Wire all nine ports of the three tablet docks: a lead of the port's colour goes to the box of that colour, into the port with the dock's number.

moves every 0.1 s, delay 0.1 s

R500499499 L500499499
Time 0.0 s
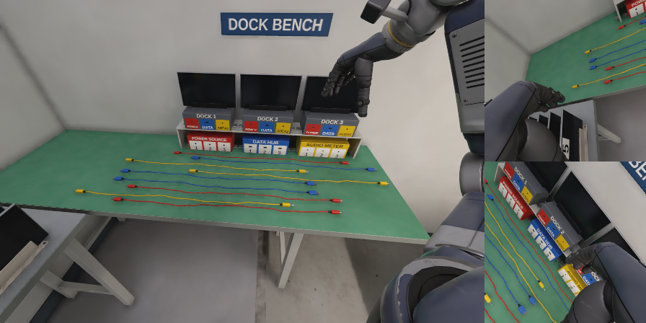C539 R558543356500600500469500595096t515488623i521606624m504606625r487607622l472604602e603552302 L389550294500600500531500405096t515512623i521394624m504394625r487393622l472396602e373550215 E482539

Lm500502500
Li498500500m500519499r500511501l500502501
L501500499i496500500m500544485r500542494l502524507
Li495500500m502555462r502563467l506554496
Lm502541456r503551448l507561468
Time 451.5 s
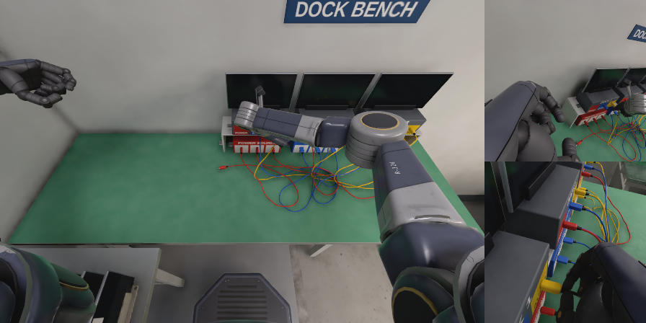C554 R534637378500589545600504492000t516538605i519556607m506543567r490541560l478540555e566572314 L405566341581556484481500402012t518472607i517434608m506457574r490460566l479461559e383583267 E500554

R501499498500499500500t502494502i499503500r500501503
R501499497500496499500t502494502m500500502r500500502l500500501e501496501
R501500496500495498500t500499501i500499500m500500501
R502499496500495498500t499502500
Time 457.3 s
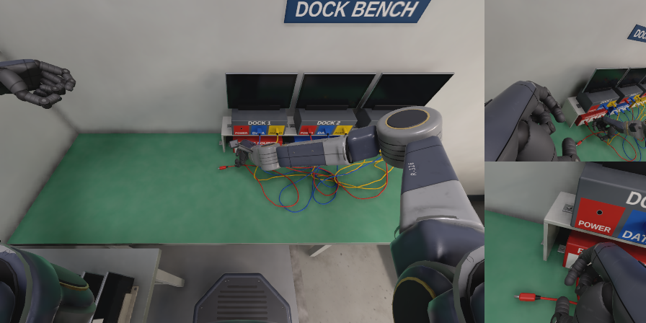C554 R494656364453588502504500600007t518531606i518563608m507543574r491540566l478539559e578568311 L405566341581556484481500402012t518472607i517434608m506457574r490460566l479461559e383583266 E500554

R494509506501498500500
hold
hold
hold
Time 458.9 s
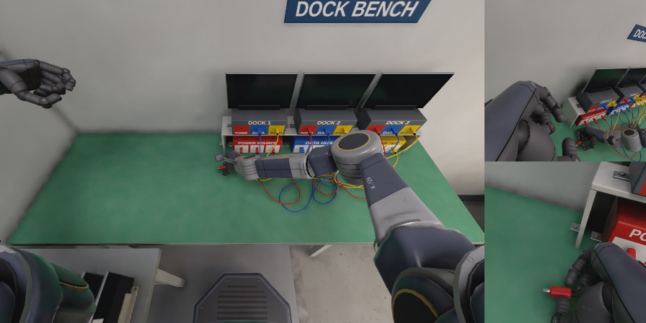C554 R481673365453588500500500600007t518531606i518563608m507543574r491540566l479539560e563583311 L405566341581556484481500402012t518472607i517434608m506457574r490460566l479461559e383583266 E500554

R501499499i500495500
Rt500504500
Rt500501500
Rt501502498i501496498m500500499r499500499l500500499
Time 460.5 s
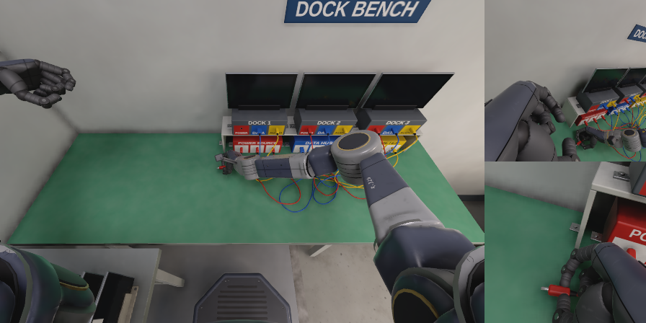C554 R481673365453588500500500600000t518535606i523557608m507543564r491540558l479540552e563583311 L405566341582556484481500402012t518472607i517434608m506457574r490460566l479461559e383583266 E500554

hold
R500498499
R497492494m500501499r500501499l500501499
R491484488500501500500
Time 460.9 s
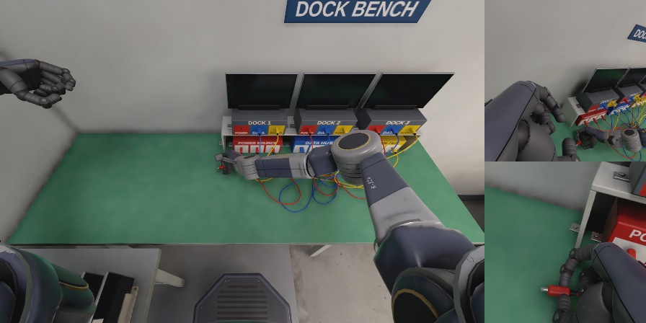C554 R481672365453588500500500600000t518535607i524557608m507544563r490541557l478541551e563583311 L405566341582556484481500402012t518472607i517434608m506457574r490460566l479461559e383583266 E500554

R485479481500507500500
R481476474500512501500r500502499e492497502
R480474470500516501500e486499502
R480474471500518500500e478501502
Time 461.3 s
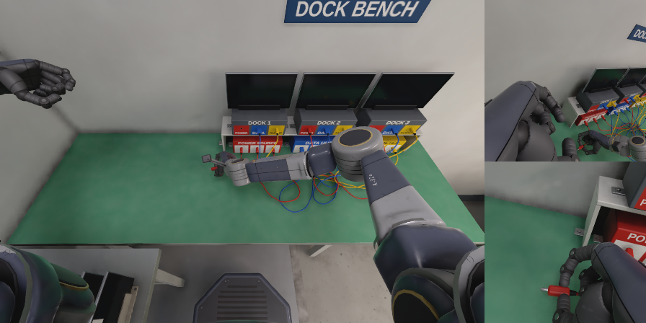C554 R474663356453588506513500599001t518535607i524557608m507545562r490543556l478542551e563581311 L405566341582556484481500402012t518472607i517434608m506457574r490460566l479461559e383583266 E500554

R485478475500519500500e476502501
R493480482500519500500e478501500
R504484492500519500500e486502499
R513487500500519500500e492502499
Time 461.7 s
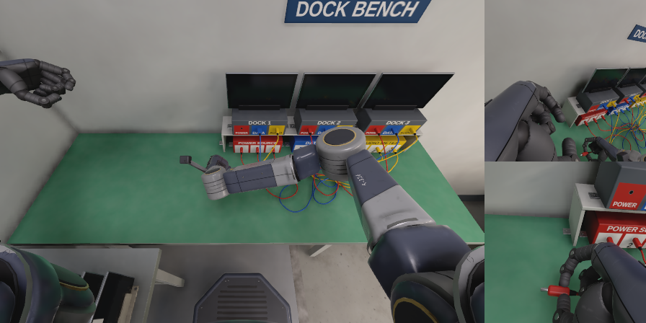C554 R469653348457588519540500591001t518535607i524557609m507545562r490543555l478542551e554581312 L405566341582556484481500402012t518472607i517434608m506457574r490460566l479461559e383583266 E500554

R519488504500519500500e496500500
R520488506500519500500e496500500
R519489506500519500500e496500500
R519489506500519500500e495500500
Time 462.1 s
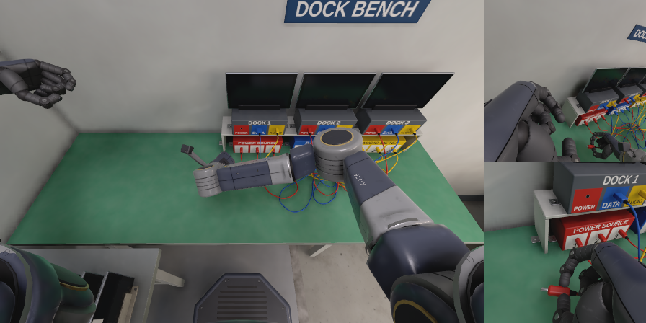C554 R477648350464588531565500576001t518535607i524557608m507545562r490543555l478542551e552582312 L405566341581556484481500402012t518472607i517434608m506457574r490460566l479461559e383583266 E500554

R519488506500519500500e495500500
R519488506500518500500e495500500
R519489506500518500500e495499500
R519489506501519500500
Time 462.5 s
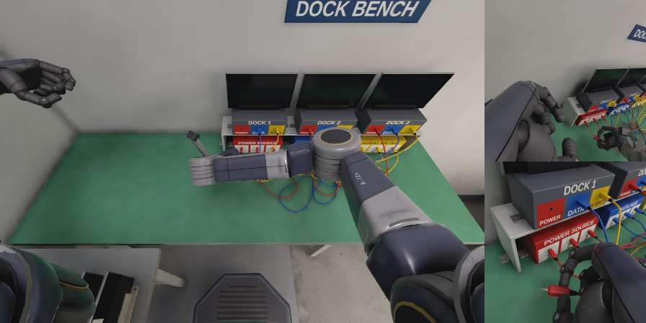C554 R485643354474588540584500555001t518535607i524557608m507545562r490543555l478542551e551581312 L405565341582556484481500402012t518472607i517434608m506457574r490460566l479461559e383583266 E500554

R519488506501519500500
R519489506500519500500
R519489507500519500500
R518489507500518500500e492495501
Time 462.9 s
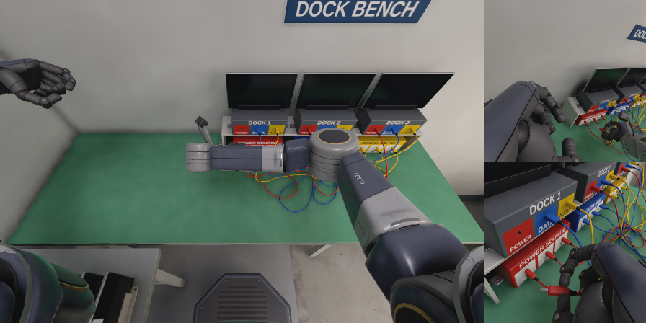C554 R494639357486588546596500528001t518535607i524557609m507545562r490543555l478542551e549581312 L405566341582556484481500402012t518472607i517434608m506457574r490460566l479461559e383583266 E500554

R515491510500517500500
R511493514500516500500
R507496516500515499500
R503498518501513500500
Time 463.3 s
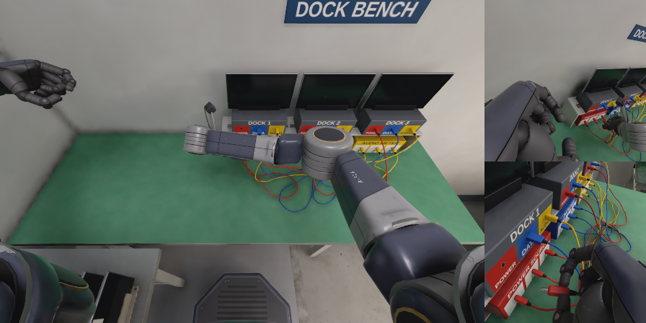C554 R500636363499588548600500503001t518535607i524556609m507545562r490543555l478542551e545580312 L405566341581556484481500402012t518472607i517434608m506457574r490460566l479461559e383584266 E500554

R501500519501511500500
R501501520500510500500
R501500518500509500500
R501499514501508500500
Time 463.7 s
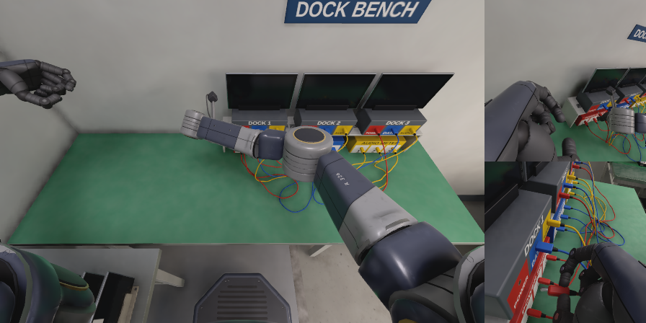C554 R500636371507588547599500486001t518535607i524556609m507545562r490543555l478542551e534579310 L405566341581556484481500402012t518472607i517434608m506457574r490460566l479461559e383584266 E500554

R501499507501505500500
hold
R502499499
hold
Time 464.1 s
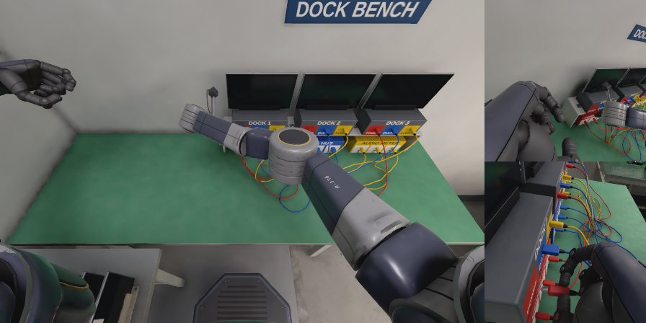C554 R500636374510588547598500480001t518535607i524556609m507545562r490543555l478542551e526577308 L405566341582556484481500402012t518472607i517434608m506457574r490460566l479461559e383584266 E500554

hold
R502501498503500500500
R502503498507500500500
R503504498508500500500
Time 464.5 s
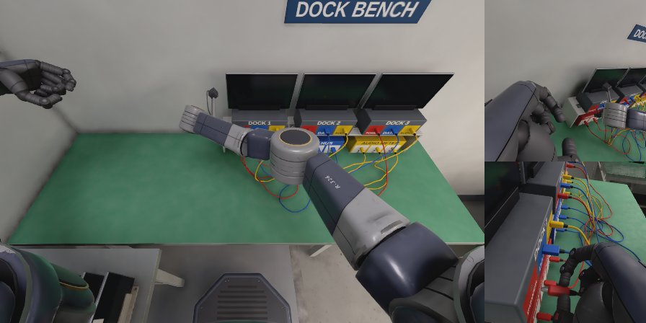C554 R500636375510586550598500480001t518535607i524556609m507545562r490543555l478542551e527578308 L405566341582556484481500402012t518472607i517434608m506457574r490460566l479461559e383584266 E500554

R503504498507500501500
R502501498505500501500
hold
hold
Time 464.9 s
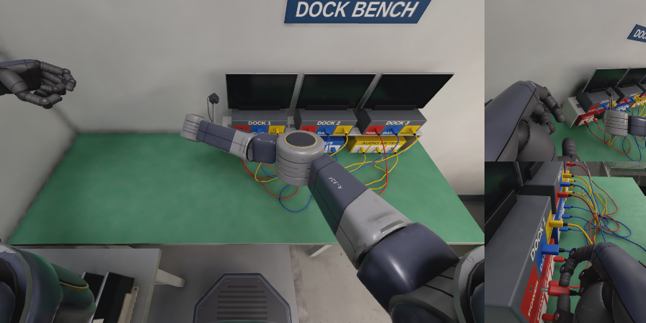C554 R501638375510581558598503480001t518535607i524556608m507545562r490543555l478542551e530580308 L405566341581556484481500402012t518472607i517434608m506457574r490460566l479461559e383584266 E500554

R501499499498499500500
R501499500497498500500
R502498500497498500500
R502498500497499500500
